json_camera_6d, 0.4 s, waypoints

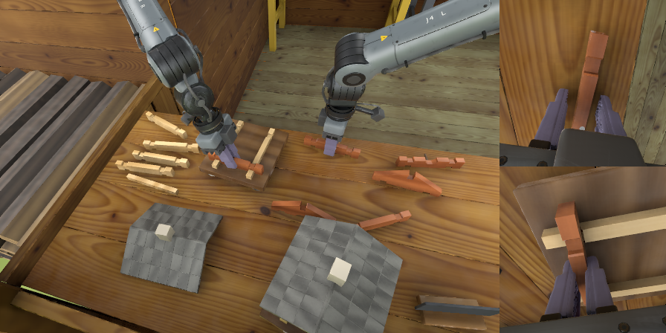R -45 -15 718, 35 65 68, 40 -76 52, 13. L 231 -59 769, 9 59 80, 42 -75 51, 36. Camera 621, -9 -59 -80
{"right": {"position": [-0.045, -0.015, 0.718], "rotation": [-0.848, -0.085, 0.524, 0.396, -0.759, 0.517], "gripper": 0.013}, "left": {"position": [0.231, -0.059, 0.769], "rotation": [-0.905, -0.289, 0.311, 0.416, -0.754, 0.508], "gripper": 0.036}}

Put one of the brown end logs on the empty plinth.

{"right": {"position": [-0.045, -0.016, 0.718], "rotation": [-0.851, -0.097, 0.515, 0.398, -0.761, 0.513], "gripper": 0.034}, "left": {"position": [0.231, -0.059, 0.769], "rotation": [-0.901, -0.297, 0.316, 0.424, -0.751, 0.505], "gripper": 0.000}}
